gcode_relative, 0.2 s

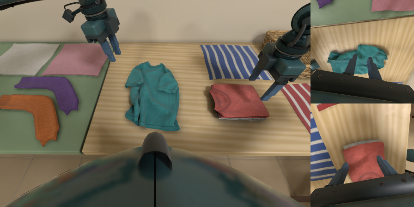R 436 -335 91, 0 0 -100, -100 0 0, 79. L 540 138 141, 0 -17 -99, 94 -33 5, 29. Base. Head 0 52. Camera 104 0 428, 62 0 -79, 0 -100 0

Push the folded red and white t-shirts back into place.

T1 G91 G1 X-1.7 Y0.0 Z-9.6
